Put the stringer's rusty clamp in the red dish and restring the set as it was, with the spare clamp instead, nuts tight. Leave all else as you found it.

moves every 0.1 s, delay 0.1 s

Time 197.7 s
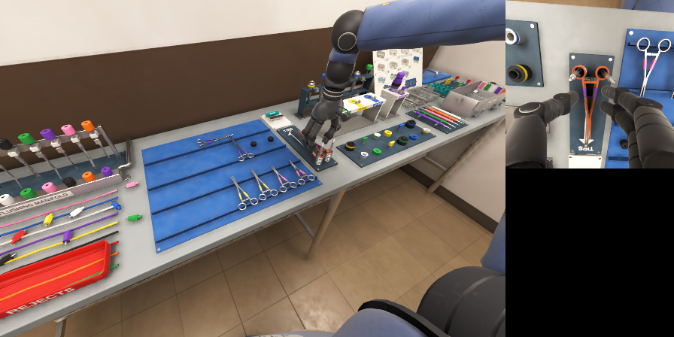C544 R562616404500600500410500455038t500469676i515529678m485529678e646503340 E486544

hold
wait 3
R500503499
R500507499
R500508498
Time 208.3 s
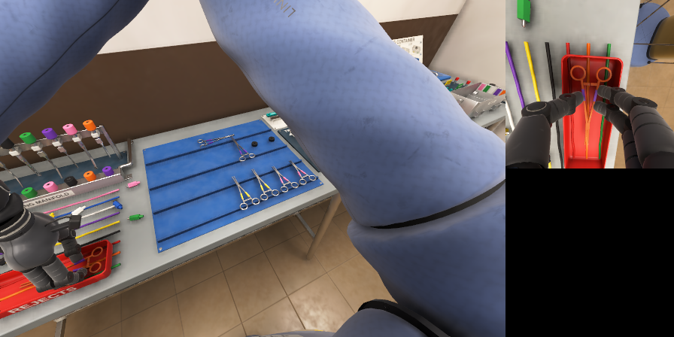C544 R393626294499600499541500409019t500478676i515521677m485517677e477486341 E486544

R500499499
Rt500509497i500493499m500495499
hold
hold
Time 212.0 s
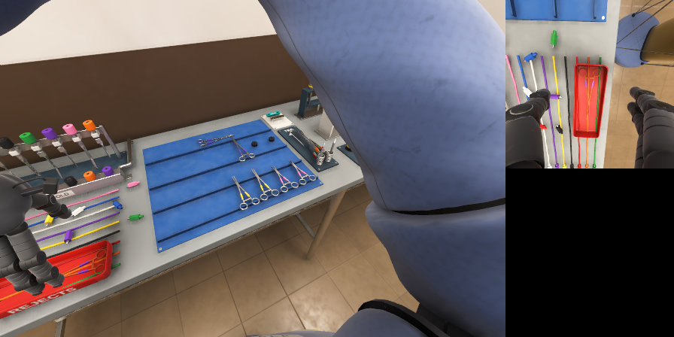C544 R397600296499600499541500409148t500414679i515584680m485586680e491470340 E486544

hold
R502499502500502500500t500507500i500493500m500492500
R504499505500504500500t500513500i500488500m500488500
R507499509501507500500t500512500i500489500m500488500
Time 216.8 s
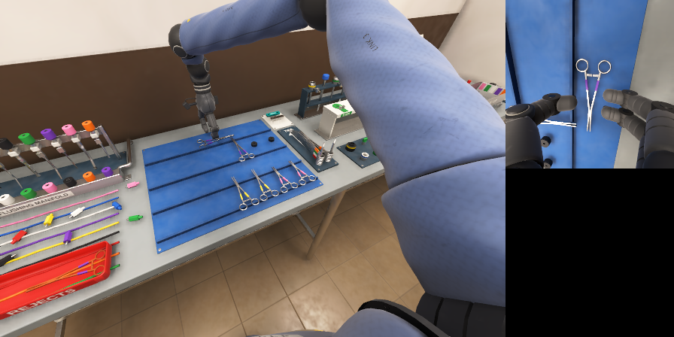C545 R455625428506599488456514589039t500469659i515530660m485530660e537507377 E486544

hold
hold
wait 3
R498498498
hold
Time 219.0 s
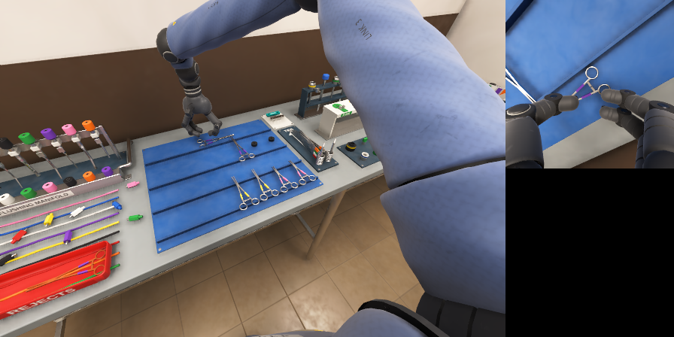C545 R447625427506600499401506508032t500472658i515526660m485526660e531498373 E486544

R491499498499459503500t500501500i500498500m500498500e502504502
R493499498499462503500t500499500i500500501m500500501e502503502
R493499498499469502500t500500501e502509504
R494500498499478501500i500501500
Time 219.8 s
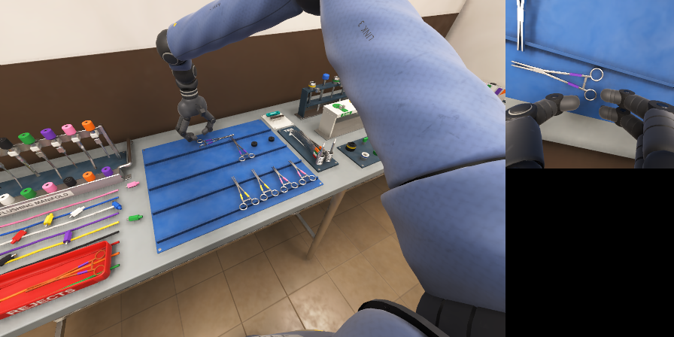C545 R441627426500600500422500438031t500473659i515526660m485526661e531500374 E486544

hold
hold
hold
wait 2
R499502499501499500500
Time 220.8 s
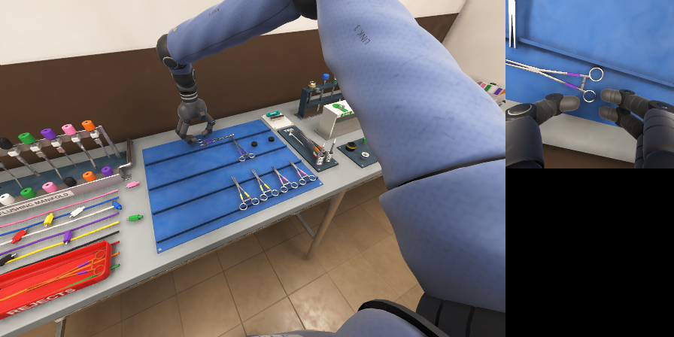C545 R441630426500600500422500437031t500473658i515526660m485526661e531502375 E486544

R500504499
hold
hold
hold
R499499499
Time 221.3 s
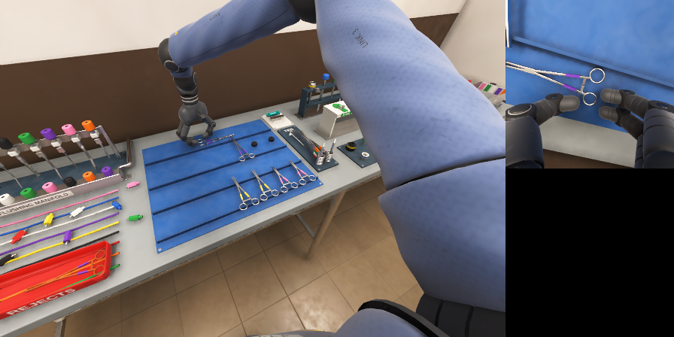C545 R441632426500600500422500437031t500473658i515526660m485526661e531503375 E486544

R499501499
R499503499
R499503499
R500502499
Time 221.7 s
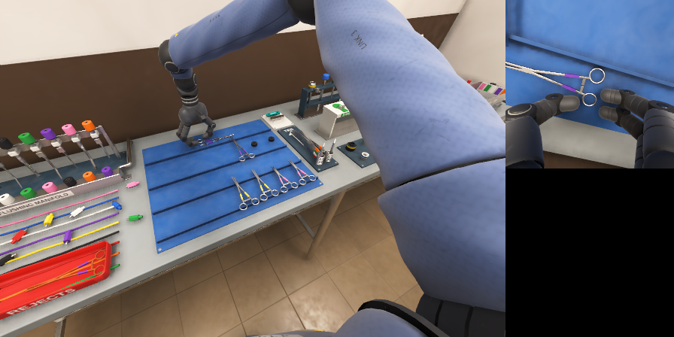C545 R441633427500600500422500437031t500473658i515526660m485526661e531504375 E486544

R500502498
R500502498
R500498499
hold
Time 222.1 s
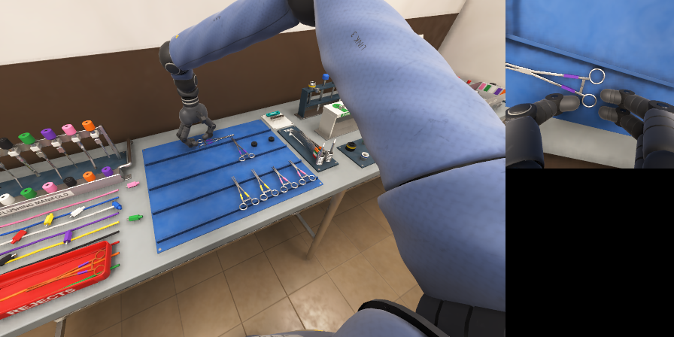C545 R441634427500600500422500437030t500473658i515525660m485525660e531505376 E486544

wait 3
Rm500500499
Rt500505500i500495500m500495499
Rm500495500
Ri500495500m500495500
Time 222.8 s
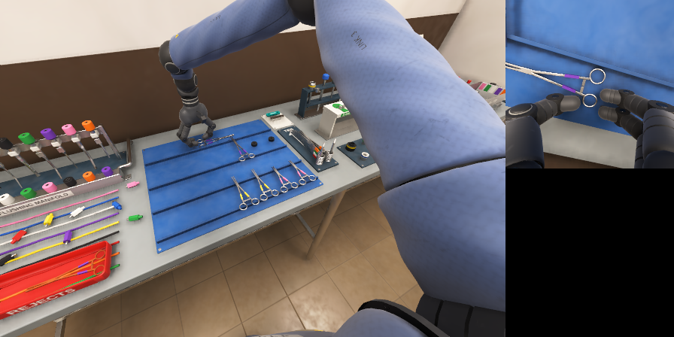C545 R441633426500600500422500437024t500476658i515523660m485523660e531504375 E486544

Rt500503500i500495500m500495500
Ri500495500m500495500
Rt500503500i500495500m500495500
Rt500503500i500495500m500495500
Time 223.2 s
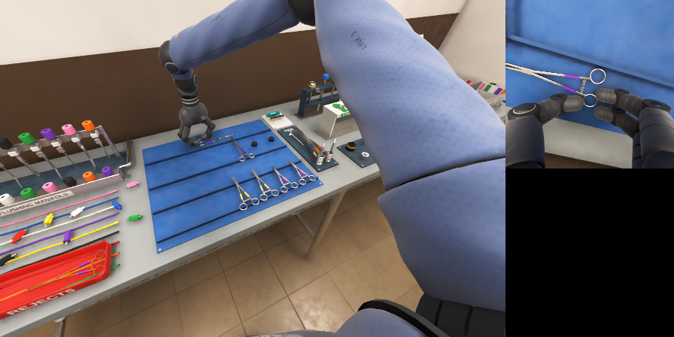C545 R441633426500600500422500437017t500479658i515518660m485518660e531504375 E486544

Rt500499500i500501500m500495500
R499500499t500500499i500499499m500499500
Rt500503498i500497498m500498498
Rt500505498i500495498m500498498
Rt500505498m500497498
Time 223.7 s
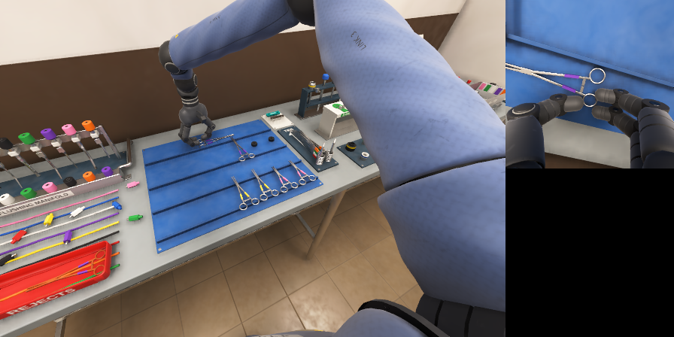C545 R441633427500600500422500437015t500479658i515517660m485515660e531504375 E486544

Rt500506498
Ri500494498m500496498
Ri500493497
Rt500507497m500495497
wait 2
R499498499
R499497498
R500496498t500505498i500494497m500496498
R500496499t500504498m500497498
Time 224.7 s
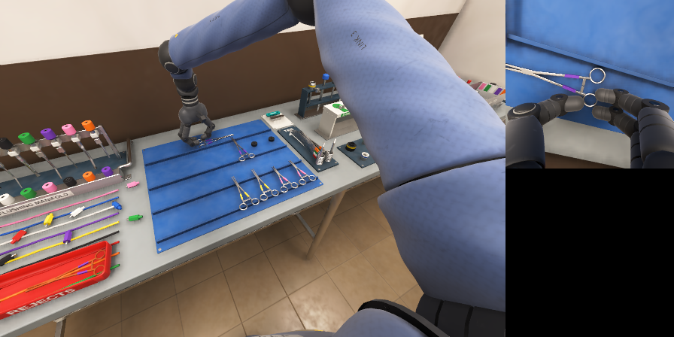C545 R441633426500600500422500437014t500480658i515517661m485515660e531504375 E486544

R499495499
R499494499
R499489499
R500484499
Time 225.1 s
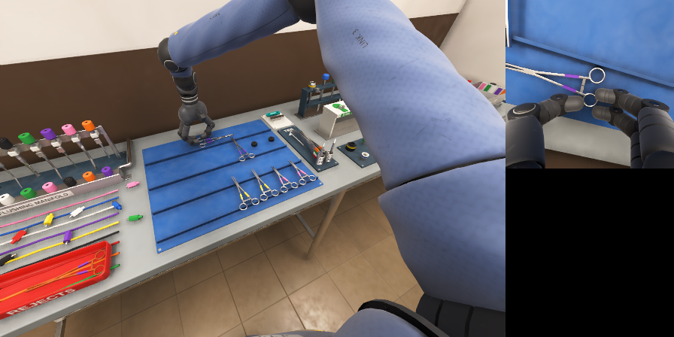C545 R441631426500600500422500437014t500479658i515517660m485515660e531503375 E486544

R500478498
R499476498
R499476498
R499478499
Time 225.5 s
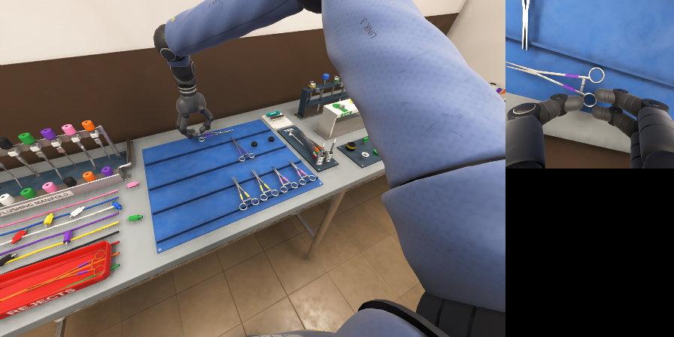C545 R441621426500600501422500437014t500479659i515517660m485514659e532497373 E486544

R499484499
R499490499e495496497
hold
R500497498
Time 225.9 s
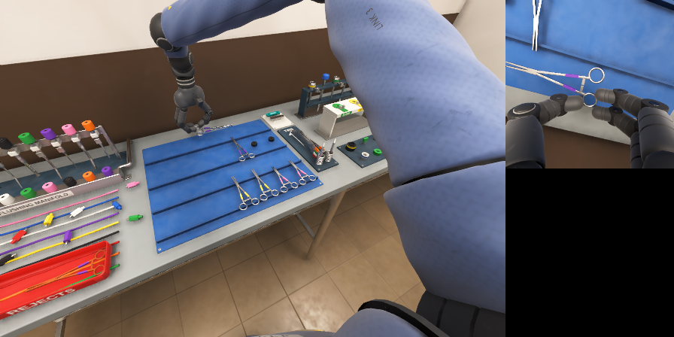C545 R441616427500600500422500437014t500479659i515517660m485514659e532495372 E486544

hold
hold
R501499493500497500500
R503499486500494499500
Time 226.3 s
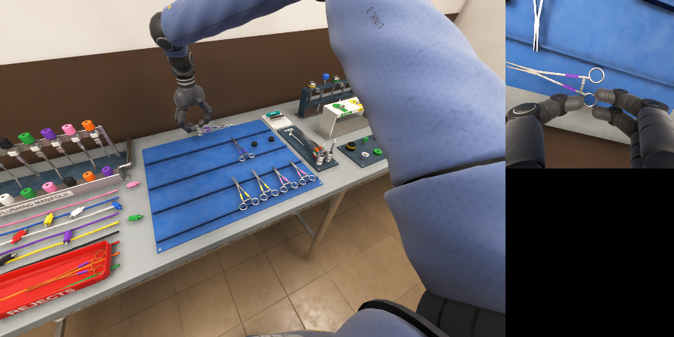C545 R442616425500600500423500436014t500479659i515517660m485514659e533494371 E486544

R508499474501489499500
R511500463501484499500
R515500456501480499500e520485495
R516501452501478499500t500506497m500498500e519483493
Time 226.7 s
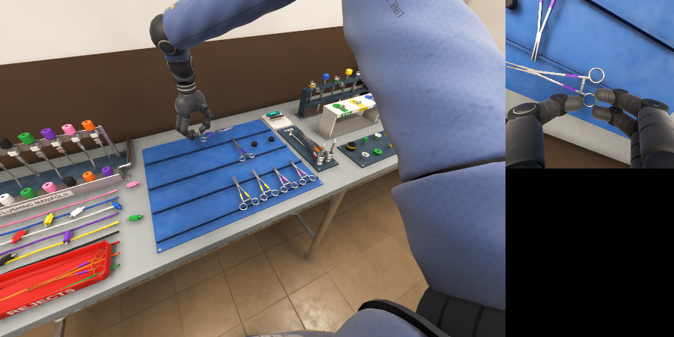C545 R446616413501600502437502423014t500479659i515517660m485514659e538490370 E486544

R516501451501478499500e519485494
R516501451500478499500i500494497e517486494
R516501451500478499500t500507496m500497499e516487493
R516501451501478499500e515488493
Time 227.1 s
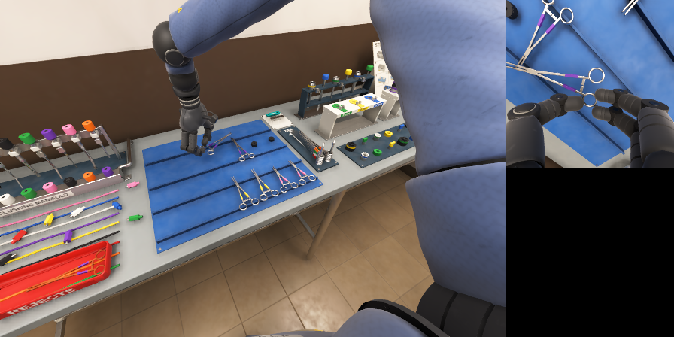C544 R453618392501600505467505406014t500479659i515517660m485514660e547482367 E486544

R516501451501478499500i500493496e514489493
R516501451500478499500e514490494
R516501451500477499500e513490494
R516501450501478500500e512490494
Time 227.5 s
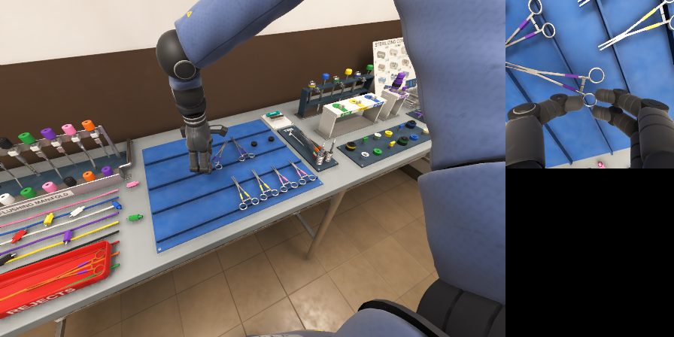C544 R462618368499600507506507400014t500479659i515517660m485514660e555474362 E486544

R516500451501478500500e512492494
R516500451500478500500e510493495
R516501451500478500500e508494495
R515502453501479500500e507495496
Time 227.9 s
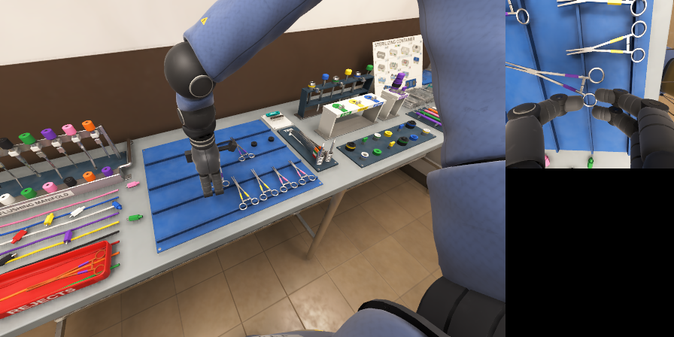C544 R470619347496600509539510408014t500479659i515517660m485514660e559469359 E486544

R512504461501481500500e505500500
R509506471500484500500e502503503
R506510481499491500500e499507505
R503513489499497500500
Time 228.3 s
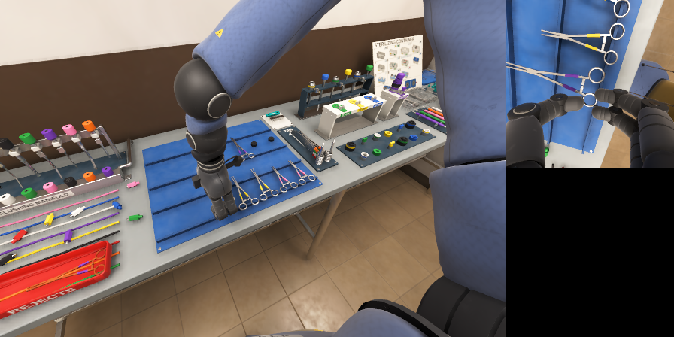C544 R474622335493599509558511420014t500479659i515517660m485514660e559469359 E486544

R501515494
R500514496
R499511498
R499507499
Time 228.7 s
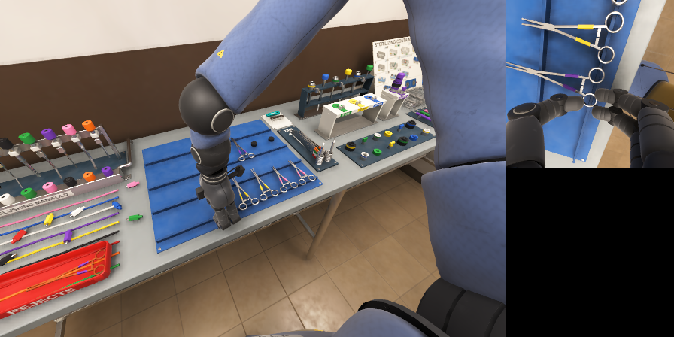C544 R475629332493599508559510420014t500479659i515517660m485514660e555474363 E486544

hold
hold
hold
Rt500504498i500496499m500499500
Rt500500499i500499500m500499500
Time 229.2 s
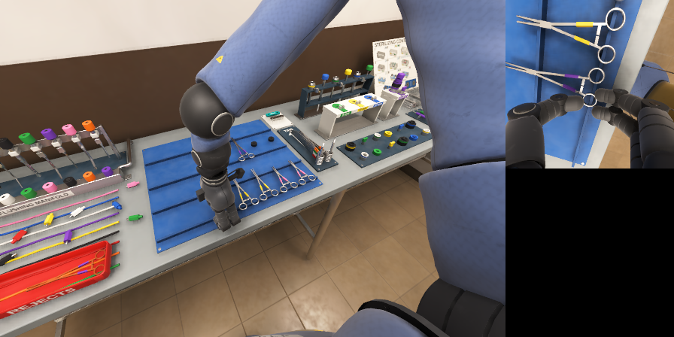C544 R475630332493599508559511420014t500479659i515517660m485514660e555475363 E486544

Rt500498500i500502500m500502500
Rt500497500i500503500m500503500
Rt500496500i500505500m500506500
Rt500491500i500510500m500513500
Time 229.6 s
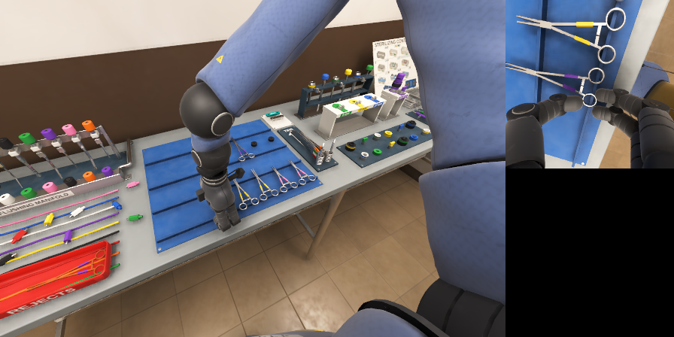C544 R475630333493599508559511420018t500477659i515519660m485516660e555475363 E486544

Rt500493500i500509500
hold
Rt500499500
hold
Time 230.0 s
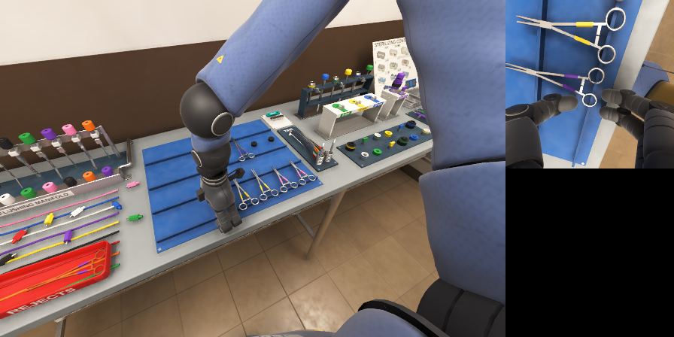C544 R475630333493599508559511420036t500470659i515528660m485528660e555475363 E486544

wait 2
R500496499
R500490498
R499481498e509486490
R499472499
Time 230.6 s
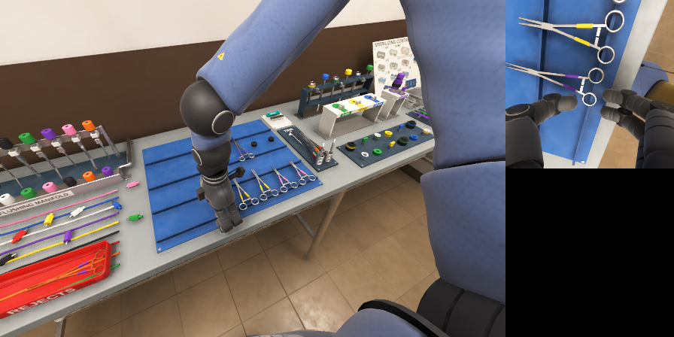C544 R475628332493599508559511420036t500470659i515528660m485528660e556474362 E486544

R499469499
R499471499
R499477499e512486488
R499485499e507491492
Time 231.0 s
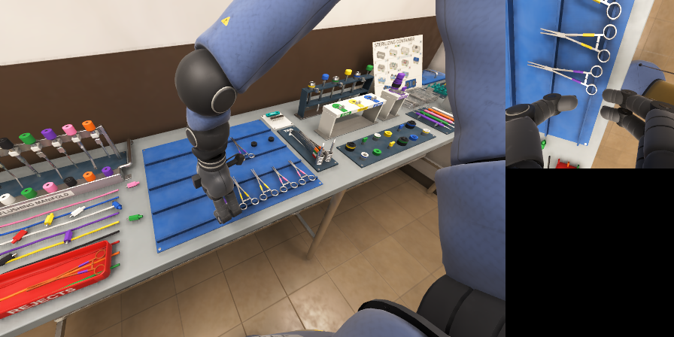C544 R475616333493599508559511420036t500470659i515528660m485529660e562465356 E486544

R499492499
hold
hold
hold
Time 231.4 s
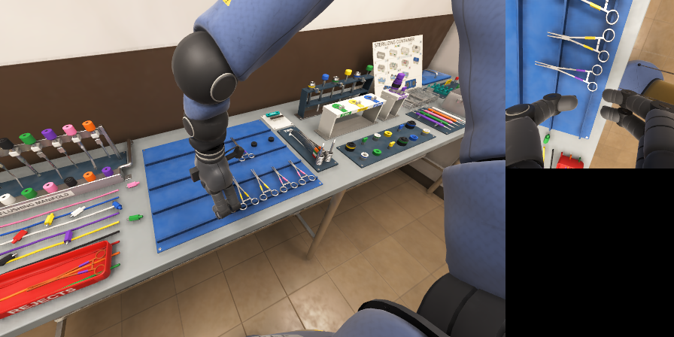C544 R475612333493599508559511420036t500470659i515528660m485529660e564462354 E486544

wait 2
Rt500493507i500507507m500507507
Rt500474518i500526517m500526517
Rt500454519i500548519m500548519
Rt500453511i500552510m500552510
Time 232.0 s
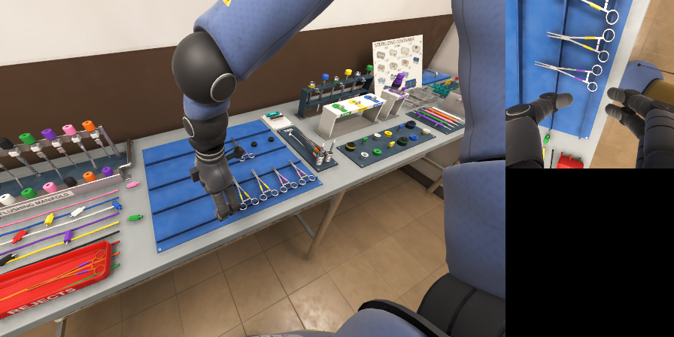C544 R475612333493599508559511420070t500453673i515545673m485545673e564462354 E486544

hold
Rt500482497
Ri500504499m500504499
Ri500501499
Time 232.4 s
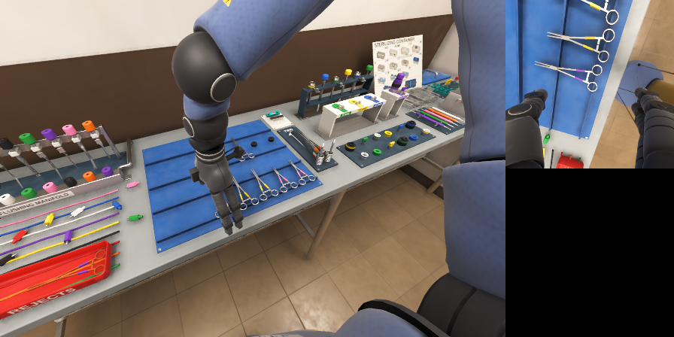C544 R475612332493599508559511420153t500411678i515590679m485590679e564462354 E486544

Rt500503499i500496499m500496499
R499499499500501500500t500512500i500489500m500489500
R499499499500502500500i500489500m500489500
R499499500500503500500t500510500i500489500m500489500
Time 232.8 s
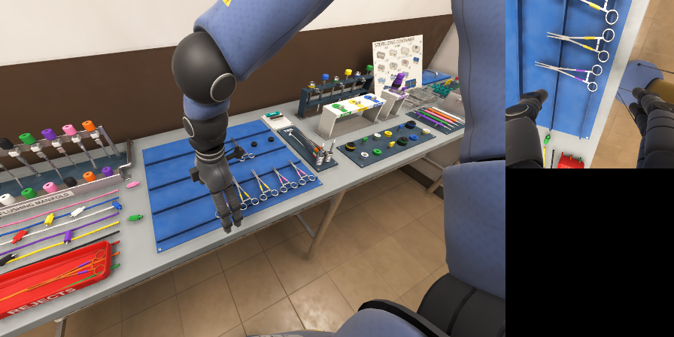C544 R475612333493599508558511419143t500417677i515582679m485582679e564462354 E486544

R499499500500505500500t500507499i500490499m500490499
R499500500500507499500t500506499i500489499m500490499
R499500500500508499500t500506500i500489500m500489500
R499500501500510500500t500506500i500488500m500488500
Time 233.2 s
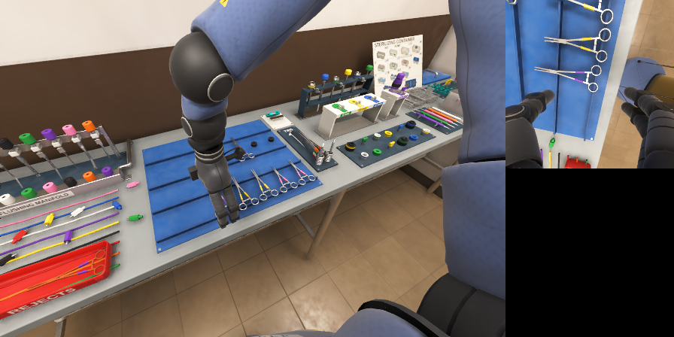C544 R475612333495599508550510414117t500427677i515567678m485567678e563463354 E486544

R500500502500512500500t500507500i500487500m500488500
R500500502499514499500t500508500i500488500m500488500e498501500
R499500502499515499500t500509500i500488500m500488500
R499500502499515500500t500509500i500488500m500488500
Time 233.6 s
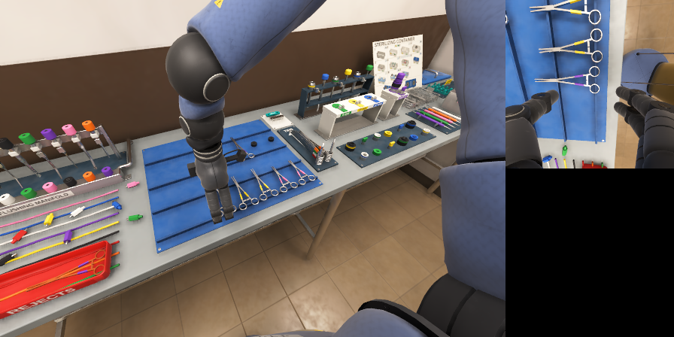C544 R475612335497600508531509405093t500437677i515552678m485552678e561462354 E486544

R499500503499516500500t500509500i500488500m500488500
R499500503499516499500t500509500i500488500m500488500e498502502
R499500503499516499500t500509500i500488500m500488500
R499500502500516500500t500511500i500489500m500488500
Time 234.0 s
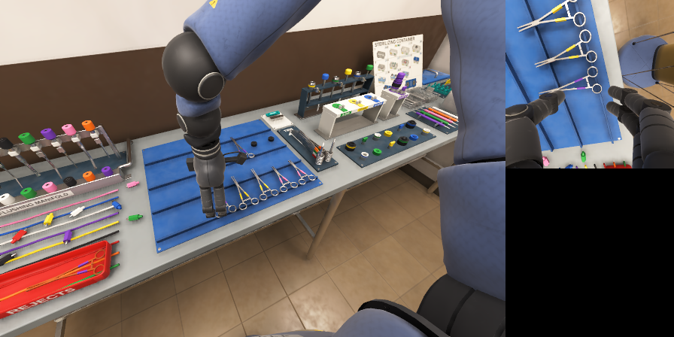C544 R475613336499600507510507401071t500446677i515539678m485540678e561463354 E486544

R500500502500516500500t500512500i500495500m500495500
R500500503499516500500t500512500i500496500m500495500e501503503
R499501503499516500500t500512500
R499501502499516500500t500501500m500498500
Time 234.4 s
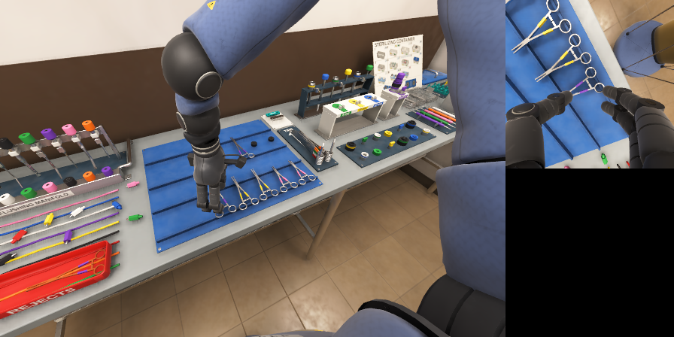C544 R475614338501600506484506401049t500460677i515531678m485531678e561465355 E486544

R499500502499516500500t500504499i500495499m500495499
R500500502499515500500t500502500i500499500m500499500e504504503
R500501502499515500500t500507499i500497499m500497499
R499500502500516501500t500502500i500501500m500502500
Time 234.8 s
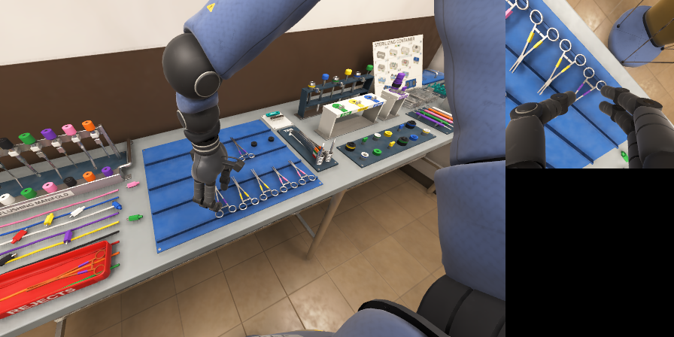C544 R475614339502600504461504408041t500465676i515528678m485528678e561466357 E486544

R499500502500516501500t500502500i500499500m500499500
R500501502499516500500t500505499i500496500m500496500e504505504
R500501502499516500500t500501500i500500501m500499500
R499501501499516501500i500503501m500502501
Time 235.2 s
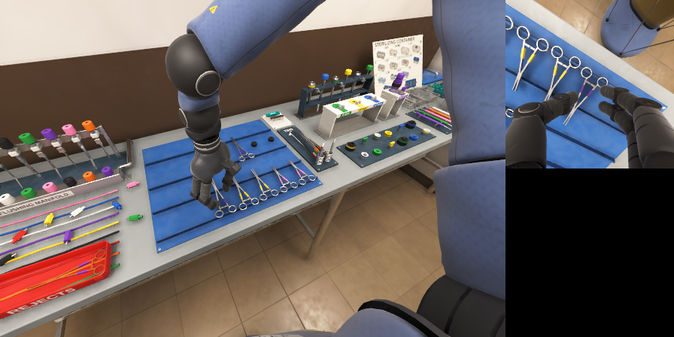C544 R475615341502600502436503423033t500470676i515526678m485526677e563469359 E486544

R499501501499516501500t500499501
R500501501500516500500i500502500e504504503
R500500501500516500500
R499500501500515501500
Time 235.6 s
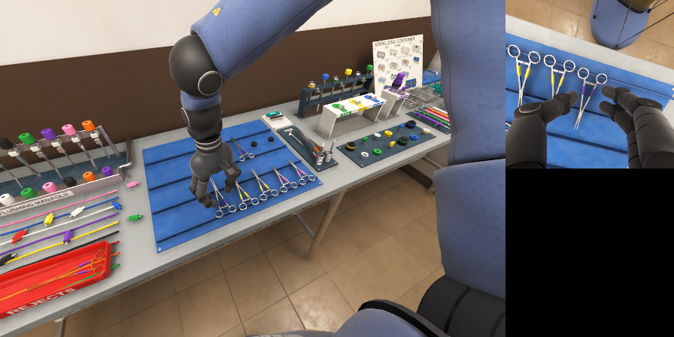C544 R475616342501600501419501441038t500469677i515529678m485529678e564470360 E486544

R499501501500514501500
R500503502499510501500
R499505503500506500500e502505504
R499506503500503500500e498504503
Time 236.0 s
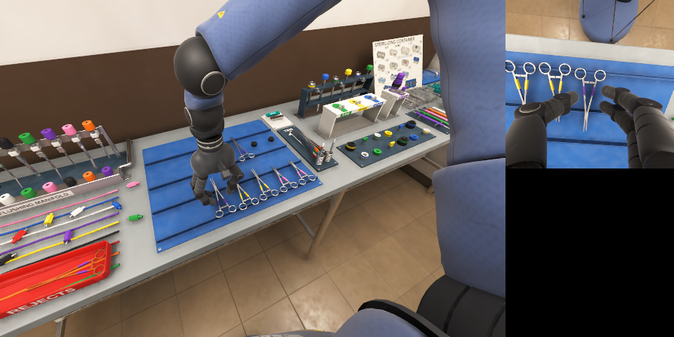C544 R475618343500600500411500455038t500469677i515529678m485529678e565473361 E486544

R499506501
R500506500
R500505500
R499504499
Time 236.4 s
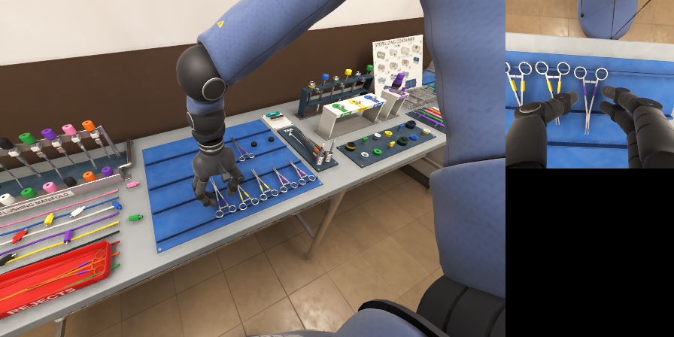C544 R475621344500600500410500456038t500469677i515529678m485529678e565475363 E486544

R499503499
hold
R500500499
hold
hold
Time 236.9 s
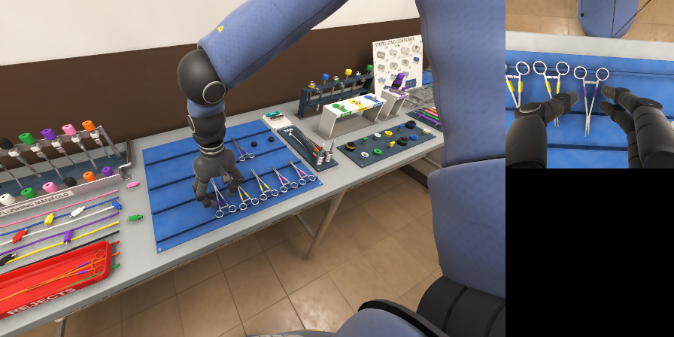C544 R475622344500600500410500455038t500469677i515529678m485529678e564476363 E486544

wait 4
R499503499
R498507499
R498509499
R499510499
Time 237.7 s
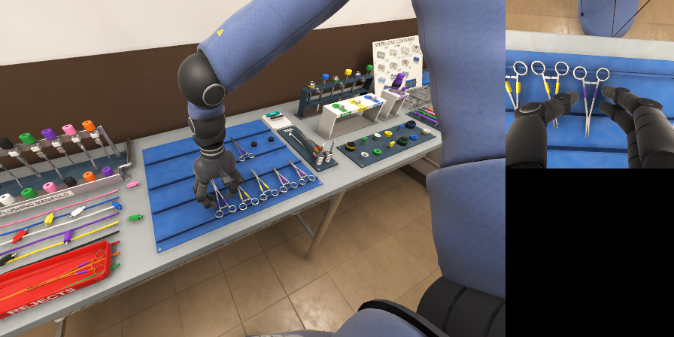C544 R475624344500600500410500455038t500469677i515529678m485529678e563478365 E486544

R499508499501500500500
R499504499
hold
hold
